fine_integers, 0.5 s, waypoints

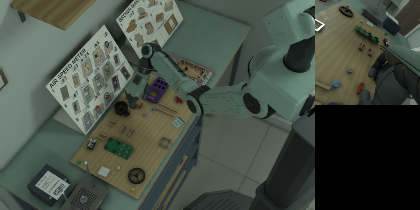R 631 91 822, 0 0 -100, -26 97 0, 20, tips 22 29 129, 23 84 131, 8 52 90, -14 49 79. Base. Camera -284 667 2288, 47 -35 -81, -61 -79 -1
63096,9089,82221,4137,-31135,22,1970,2242,2923,12885,2269,8360,13051,825,5245,8981,-1355,4865,7932,0,0,0

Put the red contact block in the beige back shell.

62706,9047,80007,4007,-31151,17,1975,2247,2860,12888,2274,8399,13048,826,5247,8993,-1358,4881,7866,16,0,5
